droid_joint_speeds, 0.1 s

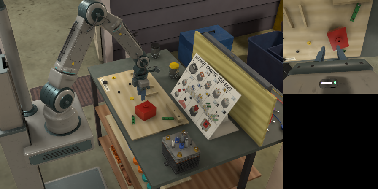R joints -27 31 -17 119 17 32 -3, 485 96 833, 0 0 -100, 2 -100 0, 38. Torso joints 479. Base. Camera -26 -1170 1926, 29 73 -62, 93 -38 0

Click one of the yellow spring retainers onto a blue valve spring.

[-0.41, 0.32, 0.11, -0.22, 0.08, -0.10, 0.46, 0.66, 0.000, 0.000, 0.000, 0.00]
